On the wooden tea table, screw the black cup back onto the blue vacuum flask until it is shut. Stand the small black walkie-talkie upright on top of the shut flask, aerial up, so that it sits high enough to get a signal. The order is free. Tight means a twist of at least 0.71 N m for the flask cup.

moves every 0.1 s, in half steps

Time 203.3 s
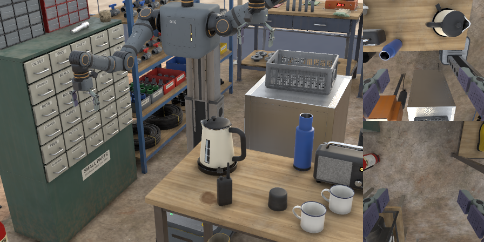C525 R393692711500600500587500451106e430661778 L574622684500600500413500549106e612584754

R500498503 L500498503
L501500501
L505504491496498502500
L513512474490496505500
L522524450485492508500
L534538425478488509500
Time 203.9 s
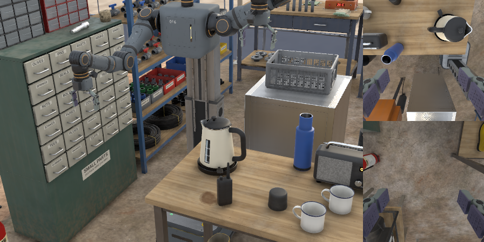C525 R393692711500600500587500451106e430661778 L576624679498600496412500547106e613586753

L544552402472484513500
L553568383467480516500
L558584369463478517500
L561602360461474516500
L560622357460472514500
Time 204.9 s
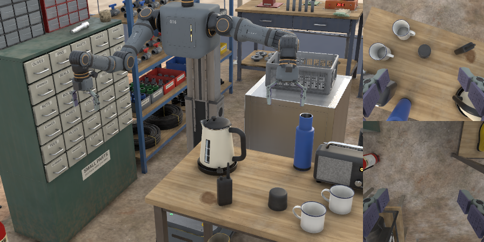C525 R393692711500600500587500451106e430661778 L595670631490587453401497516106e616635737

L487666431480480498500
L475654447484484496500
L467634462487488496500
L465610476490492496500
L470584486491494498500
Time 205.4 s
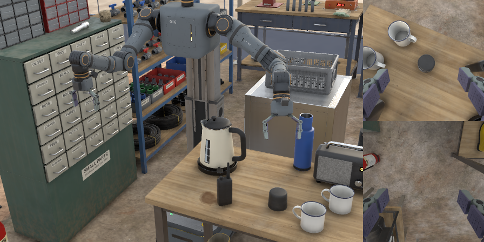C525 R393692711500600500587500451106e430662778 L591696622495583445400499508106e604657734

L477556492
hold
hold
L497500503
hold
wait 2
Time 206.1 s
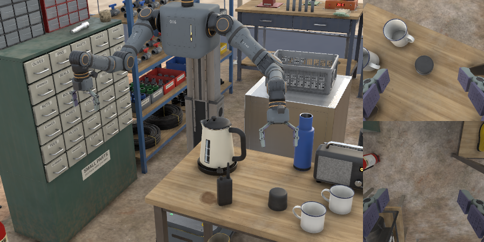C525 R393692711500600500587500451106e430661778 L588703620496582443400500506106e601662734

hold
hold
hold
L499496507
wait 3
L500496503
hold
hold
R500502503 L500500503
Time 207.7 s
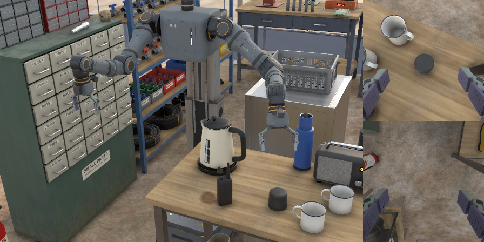C525 R393699711500600500587500451106e431666778 L588709621496582443400500506106e601666734

R500568503e501562501 L499566504e494564500
R500564503e500560500 L499562504e496562499
R497560503e500558500 L499558504e497560500
R499556504e500556500 L500556503e496560499
R499556504e500556500 L500556503e496560499
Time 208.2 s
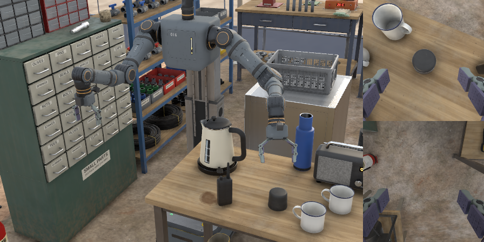C525 R393711711500600500587500451106e431678779 L588722621496582443400500506106e601678734

R500556503e500556500 L500556503e497560497
R500554503e499556499 L499554504e499560499
R500558503e499558499 L499556504e499560499
R500556503e499556499 L500554503e499560499
R500558503e500558500 L500556503e497560497
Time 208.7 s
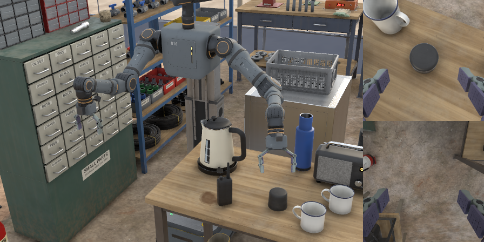C525 R393723711500600500587500451106e431690779 L588733621496582443400500506106e601690734

R499554501e499556499 L500552503e497558497
R499544501e498552496 L500542503e500556497
R499528501 L500526503
L500512503
hold
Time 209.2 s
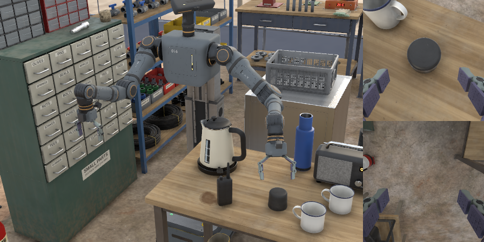C525 R393729711500600500587500451106e430698778 L588740621496582443400500506106e601699734

hold
hold
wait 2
L500502500
L498520487
L496540472
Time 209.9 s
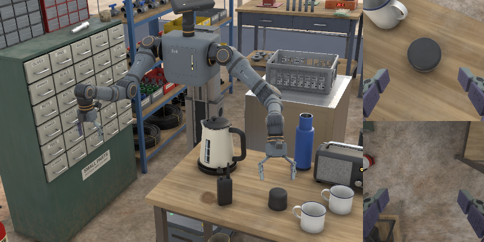C525 R393730711500600500587500451106e430698778 L588740621496582443400500506106e601699734

R500500503 L495562458
L494572451
L494574451
L492568455
L493548469
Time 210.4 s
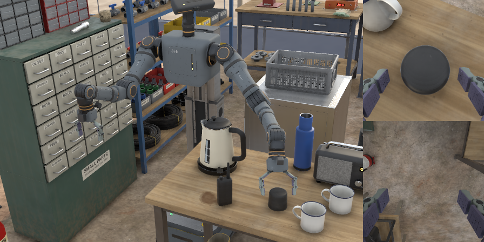C525 R393730711500600500587500451106e430699778 L588753611496582443400499506106e585701725

hold
hold
L500502503500500497460
L500498503499500499460
L500498503499500499460
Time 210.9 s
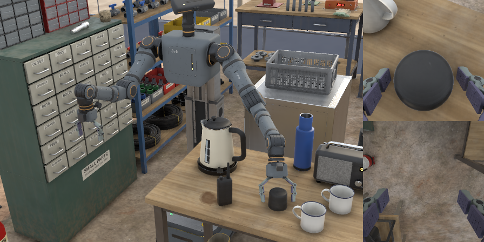C525 R393730711500600500587500451106e430699778 L587757609496582443400500506098e581700722

L500498503500500500460
L500498503500500500460
L500498503500500500460
L499498504500500500490
L499498504500500500490
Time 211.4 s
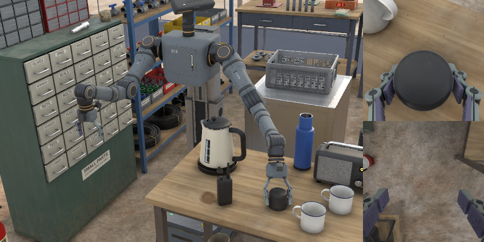C525 R393730711500600500587500451106e430699778 L587757609496582443400500506072e581700722

L499498504500500500490
hold
L500498503
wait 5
R500496503 L500496503
R500488503e500490500 L500488503e497490497
R500476503e500476500 L500476503e497478497
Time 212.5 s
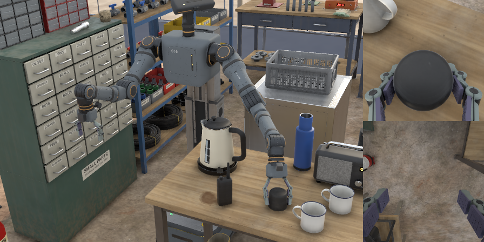C525 R393730711500600500587500451106e430698778 L587757609496582443400500506072e581700722

R500462503e500462500 L500460503e497462497
R500448503e499450499 L499446504e499452499
R500436503e499442499 L499432504e501446501
R500434503e499438499 L499430504e501444501
R500434503e499438499 L500430503e500442500
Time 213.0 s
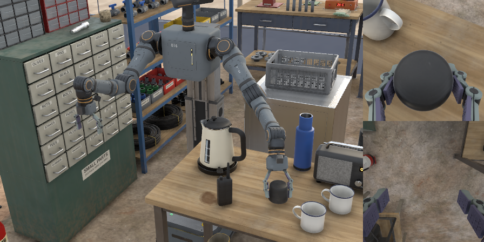C525 R393720711500600500587500451106e430690778 L587747609497582443400500506072e582691722

R500440503e499440499 L500440503e499442499
R500442503e499442499 L499440501e497442497
R499446504e500444500 L497444503e496444499
R499444504e500442500 L497442503e497444500
R499444504e500442500 L499442504e497444500
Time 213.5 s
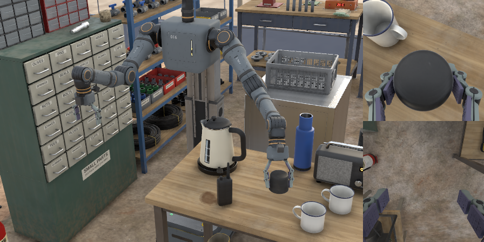C525 R393708711500600500587500451106e430679778 L587736609496582443400500506072e582680722

R500442503e499440499 L500440503e499442499
R500444503e500442500 L500442503e497442497
R500442503e500442500 L500440503e499442499
R500442503e500442500 L500440503e499442499
R500444503e500442500 L499442504e497444500
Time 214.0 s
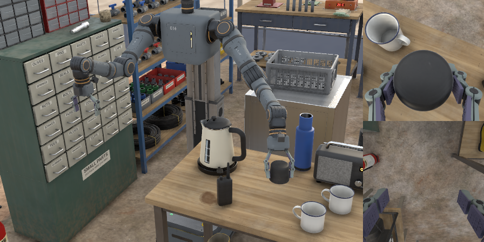C525 R393697711500600500587500451106e430668778 L587725609496582443400500506072e582670722

R500442503e500440500 L499440504e499442499
R500442503e500440500 L499440504e497442500
R499442504e500440500 L500440503e496440499
R499442504e500440500 L500440503e497440497
R499442504e500440500 L500440503e497442497
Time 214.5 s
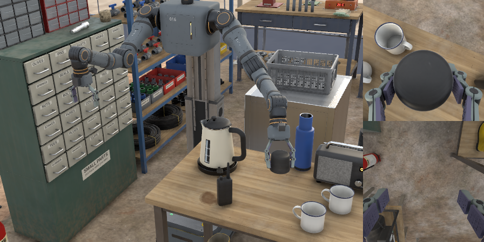C525 R393688711500600500587500451106e430657778 L587715609497582443400500506072e582658722

R500446503e500442500 L499444504e496442499
R500456503e501448501 L499456504e493444496
R500470503e501462501 L499470504e493458496
hold
hold
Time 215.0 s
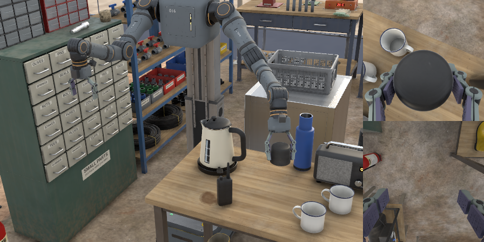C525 R393679711500600500587500451106e431648778 L587706609496582443400500506072e581649722

L500494503
hold
hold
hold
R499498504 L523494519504486501500
L551492533510470501500
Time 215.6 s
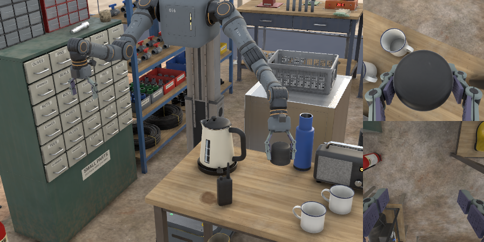C525 R393679711500600500587500451106e431648778 L587706609497582443400500505072e581649722

L587480556514448502500
L613468572516430501500
L625452585515418498500
L626444594513412495500
L613440598507410495500
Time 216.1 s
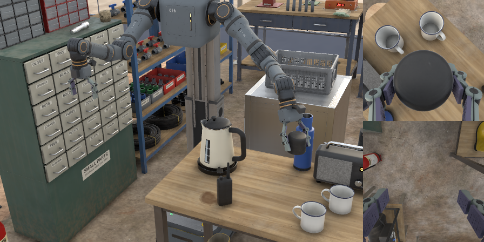C525 R393679711500600500587500451106e430648778 L607701622519587455407501463072e594649729

L601442600504408496500
L585448603501408499500
L572456604500408500500
L561464608499408501500
L551468610499408501500
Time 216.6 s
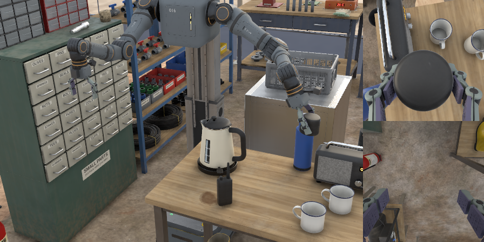C525 R393679711500600500587500451106e430648778 L624692640542587474445502417072e607643736

L543470613500408500500
L536472612500408497500
L529476613500408494500
L522482615500408492500
L512492617500408489500
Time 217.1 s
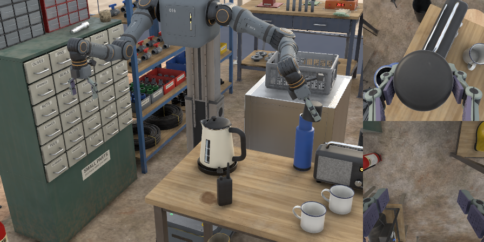C525 R393679711500600500587500451106e430648778 L631687659551586499496501400072e615633740

L502500616501412487500
L496508605502422489500
L492512585502438491500
L493510558503460494500
hold
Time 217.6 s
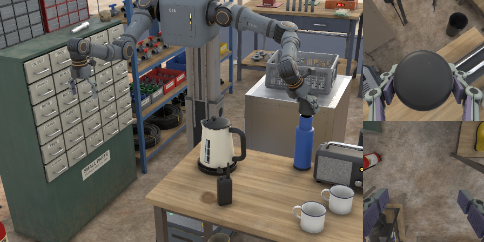C525 R393679711500600500587500451106e430648778 L631689678550582527548499412072e618627742

hold
hold
hold
hold
L499512501
L497526500
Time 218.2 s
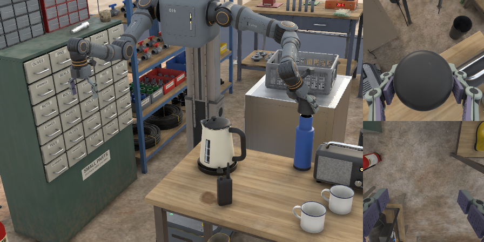C525 R393679711500600500587500451106e430648778 L631689680550582529551500414072e618627742

L494540500
L496540502500500500500
L497530503
hold
hold
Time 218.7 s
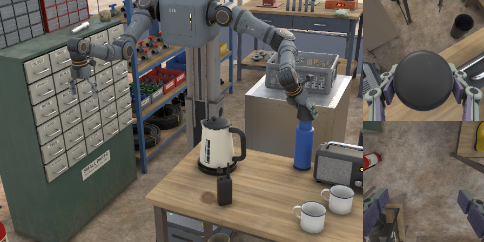C525 R393679711500600500587500451106e430648778 L630696680549582530551500414072e615637742

hold
hold
L499514504500496500500
L499528504500490500500
L499538504500470500500
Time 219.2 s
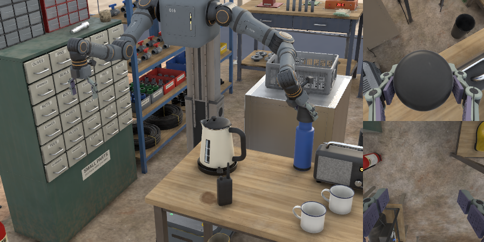C525 R393679711500600500587500451106e430648778 L630699680548582531554500416072e614639742

L499540504500452500500
L496538504500434500500
L495534506500426500500
L493528507500434500500
L493520507499450499500
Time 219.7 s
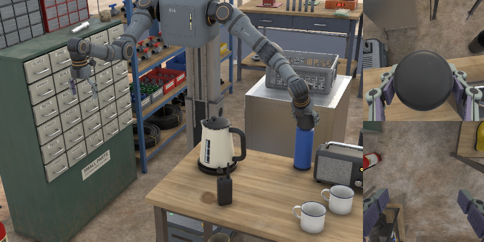C525 R393679711500600500587500451106e430648778 L630706680531582548584501445072e601648733

L495512506499480499500
L497504503499510499500
L500504503500540500500
L504504501500562500500
L504504501500576500500
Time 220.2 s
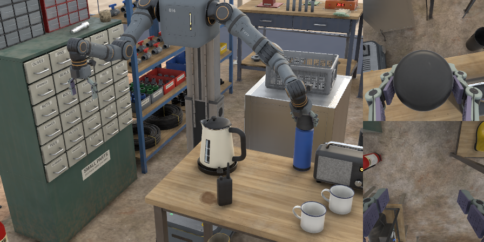C525 R392679711500600500587500451106e430648778 L630706680538582543575500434072e601649735

L504504501500582500500
L504504501500582500500
L503504500500580500500
L501504501501568499500
L499504501501554499500
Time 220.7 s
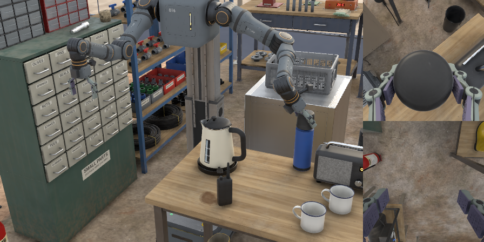C525 R392679712500600500587500451106e430648778 L630706679554582519533500406072e615640745

L499504501501534499500
hold
L500504506500508500500
hold
hold
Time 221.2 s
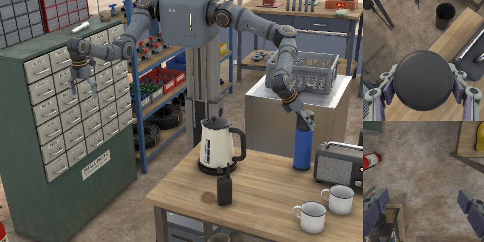C525 R392679711500600500587500451106e430648778 L630706679556582513523500403072e619633746

hold
hold
L502504504500500500534
hold
hold
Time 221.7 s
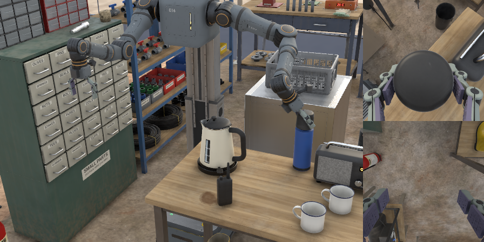C525 R392679711500600500587500451106e430648778 L630706679556582513523500403073e619633746

hold
hold
L499498504500502500500
hold
hold
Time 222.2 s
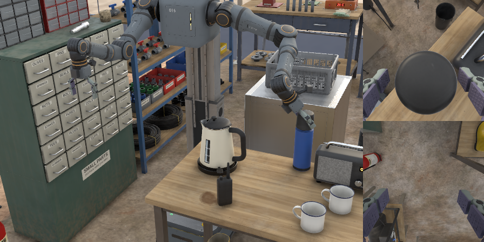C525 R393679711500600500587500451106e430648778 L630707679556582513522500402106e619633746

L499498501500502500500
L492500500501512493500
L483506501502526486500
L482520502502546474500
L482534505500560465500
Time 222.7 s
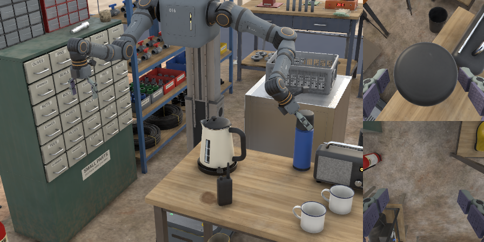C525 R393679711500600500587500451106e430648778 L628709679564577504507500400106e619636747

L489552506498568458500
L493566505494572456500
L500578503491568457500
L506584500488564459500
L510588498486558462500
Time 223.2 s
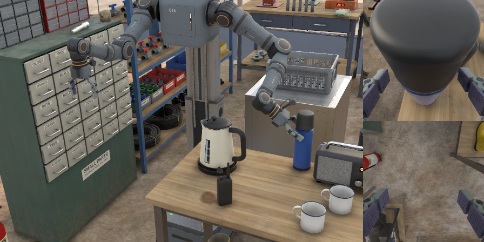C525 R393679711500600500587500451106e430648778 L628722679577556470464500407106e616652760

L511588497484554467500
L511580497486546474500
L508568497488536481460
L507546498492524488460
L503524500494514495460
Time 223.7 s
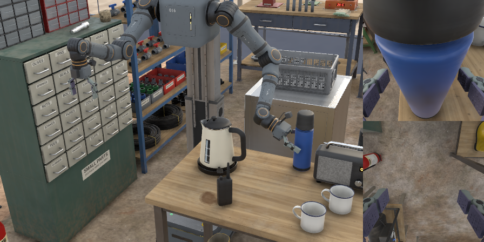C525 R393679711500600500587500451106e430648778 L630736677574541446441500419104e608666772

hold
L501502501500502500460
L501500501500500500460
L501500501500500500460
L502500504500498500490
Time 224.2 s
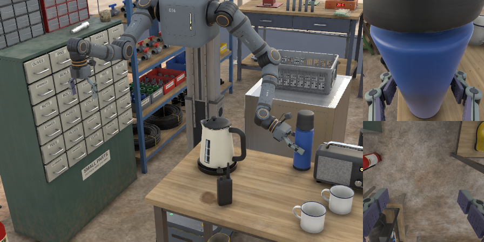C525 R392679711500600500587500451106e430648778 L630736677573540444439500421072e607666772

L502500504500498500490
L502500504500498500490
hold
hold
hold
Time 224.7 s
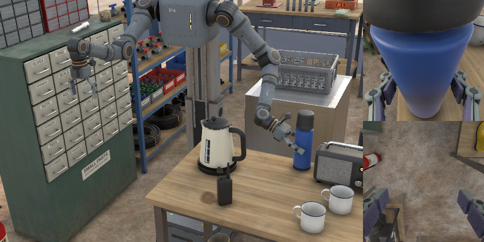C525 R393679711500600500587500451106e430648778 L630736677573540445440500420072e607667772

hold
hold
L503474503
L496448499500502500500
L469420477501510501500
L433404455503518503500
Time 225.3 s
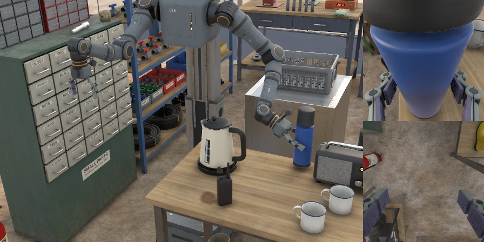C525 R393678711500600500587500451106e430648778 L629730676571542444438500421072e611662772

L397394435503526503500
L374392425506534503500
L364392424506538503500
L359394425507542501500
L357392431506544500500
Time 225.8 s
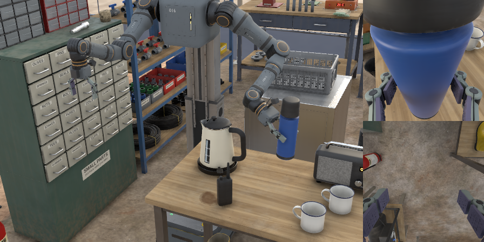C525 R393679711500600500587500451106e430648778 L605712662557546432423503437072e615655764

L353390438504546498500
L350388444504548496500
R499500504500498500500 L349384451503550494500
R496500504500486500500 L351382458501552493500
R493498505501468499500 L353380462500556492500
